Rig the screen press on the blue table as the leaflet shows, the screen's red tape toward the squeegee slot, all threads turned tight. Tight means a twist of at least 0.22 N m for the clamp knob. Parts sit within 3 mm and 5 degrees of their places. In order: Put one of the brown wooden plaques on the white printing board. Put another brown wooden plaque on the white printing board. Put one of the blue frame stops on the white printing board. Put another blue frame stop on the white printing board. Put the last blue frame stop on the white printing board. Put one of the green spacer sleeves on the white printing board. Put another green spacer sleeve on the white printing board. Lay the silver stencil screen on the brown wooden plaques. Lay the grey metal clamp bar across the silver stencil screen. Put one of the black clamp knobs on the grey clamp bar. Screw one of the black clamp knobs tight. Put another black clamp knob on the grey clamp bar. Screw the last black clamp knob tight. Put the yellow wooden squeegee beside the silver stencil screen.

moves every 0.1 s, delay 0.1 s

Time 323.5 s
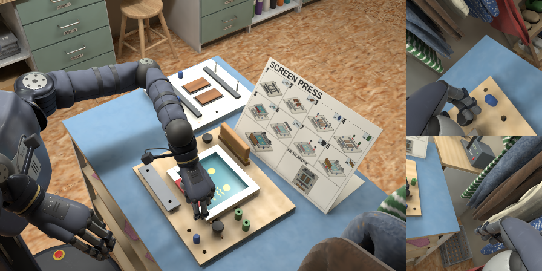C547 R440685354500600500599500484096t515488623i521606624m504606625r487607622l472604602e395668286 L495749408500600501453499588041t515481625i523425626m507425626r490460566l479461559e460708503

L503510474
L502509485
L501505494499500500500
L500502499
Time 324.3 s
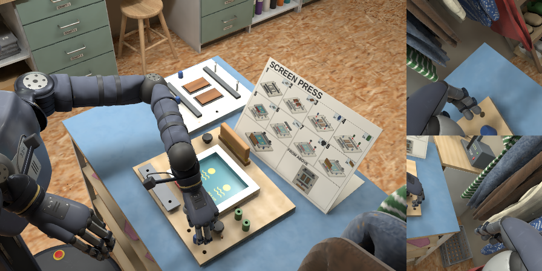C547 R440685354500600500599500484096t515488623i521606624m504606625r487607622l472604602e395668286 L496753397500600500453500588041t515481625i523425626m507425626r490460566l479461559e462711496

L500511500t500487500i500513500m500513500
L500512500t500489499i500507499m500506499
L500512500t500495499i500505499m500505499
L500510500t500499499m500502499
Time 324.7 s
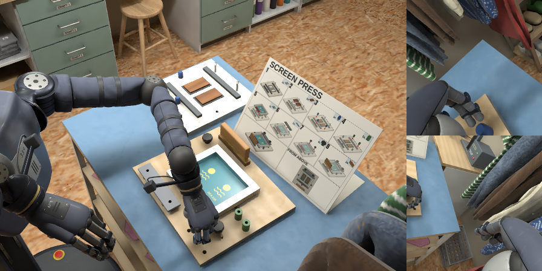C547 R440685354500600500599500484096t515488623i521606624m504606625r487607622l472604602e395668286 L496757397500600500453500588016t515469625i523438626m507438626r490460566l479461559e462713496

L500506500t501495498i500505499m499504499r500500499l500499499
Lt501491498i499505499m499504499r500500497l501500498
Lt501490498l501500497
L500499500t502489497i499505498r500500497l501500497
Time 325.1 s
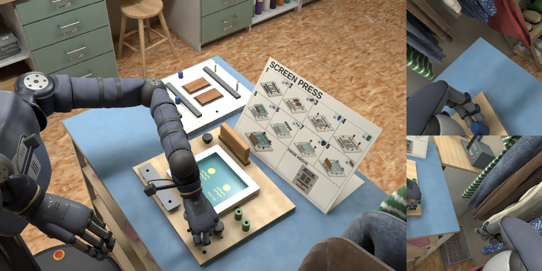C547 R440685354500600500599500484096t515488623i521606624m504606625r487607622l472604602e395668286 L496760397500600500453500588013t515468624i524440625m506440625r490460564l479461558e462714496

L500492500t502488496i499507498m500505498r500500497
L499483503m500506498r500500497l500500498e501489504
L494478517r500500497l500500498e496486519
L489479533500499500500
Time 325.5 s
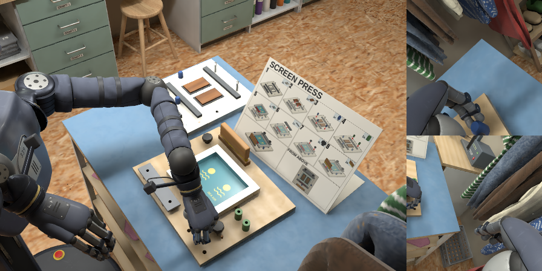C547 R441685354500600500599500484096t515488623i521606624m504606625r487607622l472604602e395668286 L495755398500600500453500588012t515467624i524440626m506440625r490460561l479461555e461710499

L490483545500498500500t501488497r500499497l500499498
L493486550
L496490552500499500500
L498492553500498500500t501489497m500505498r499499498l500499499
